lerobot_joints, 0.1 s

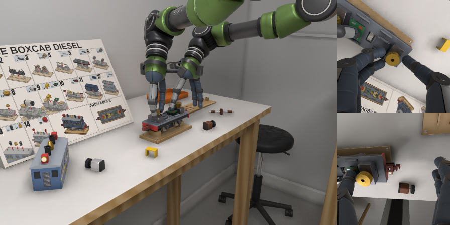R joints -3 17 62 49 -79 84, 555 -95 68, 1 14 -99, -2 -99 -14, 126, tips 0 -75 145, 12 74 147, -12 74 147. L joints -23 29 48 -23 -106 -39, 554 59 89, 3 -4 -100, -48 88 -5, 28, tips 0 23 145, 12 -22 146, -12 -22 146. Torso joints 843. Base. Camera 26 689 351, 58 -76 -31, -79 -61 2
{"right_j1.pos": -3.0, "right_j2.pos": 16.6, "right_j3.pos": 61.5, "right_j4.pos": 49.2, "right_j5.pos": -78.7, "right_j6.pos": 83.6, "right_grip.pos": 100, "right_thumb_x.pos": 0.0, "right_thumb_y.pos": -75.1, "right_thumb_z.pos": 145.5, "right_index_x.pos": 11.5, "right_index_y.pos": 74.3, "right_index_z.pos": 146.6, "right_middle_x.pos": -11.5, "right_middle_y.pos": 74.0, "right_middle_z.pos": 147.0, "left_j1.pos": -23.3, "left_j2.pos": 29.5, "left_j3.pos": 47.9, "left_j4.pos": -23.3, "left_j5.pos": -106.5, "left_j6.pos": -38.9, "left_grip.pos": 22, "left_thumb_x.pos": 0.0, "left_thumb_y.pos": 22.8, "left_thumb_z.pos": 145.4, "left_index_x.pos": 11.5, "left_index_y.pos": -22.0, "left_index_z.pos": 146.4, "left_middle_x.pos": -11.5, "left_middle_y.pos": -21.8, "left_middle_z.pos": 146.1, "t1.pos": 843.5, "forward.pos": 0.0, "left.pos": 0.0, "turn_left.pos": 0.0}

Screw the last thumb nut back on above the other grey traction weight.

{"right_j1.pos": -3.7, "right_j2.pos": 16.7, "right_j3.pos": 60.9, "right_j4.pos": 47.0, "right_j5.pos": -77.7, "right_j6.pos": 84.5, "right_grip.pos": 93, "right_thumb_x.pos": 0.0, "right_thumb_y.pos": -61.5, "right_thumb_z.pos": 149.9, "right_index_x.pos": 11.5, "right_index_y.pos": 74.3, "right_index_z.pos": 146.9, "right_middle_x.pos": -11.5, "right_middle_y.pos": 73.9, "right_middle_z.pos": 147.1, "left_j1.pos": -19.9, "left_j2.pos": 33.5, "left_j3.pos": 41.1, "left_j4.pos": -4.2, "left_j5.pos": -111.6, "left_j6.pos": -6.3, "left_grip.pos": 23, "left_thumb_x.pos": 0.0, "left_thumb_y.pos": 23.1, "left_thumb_z.pos": 145.4, "left_index_x.pos": 11.5, "left_index_y.pos": -21.9, "left_index_z.pos": 146.3, "left_middle_x.pos": -11.5, "left_middle_y.pos": -21.5, "left_middle_z.pos": 146.2, "t1.pos": 842.9, "forward.pos": -0.1, "left.pos": 0.0, "turn_left.pos": 0.0}
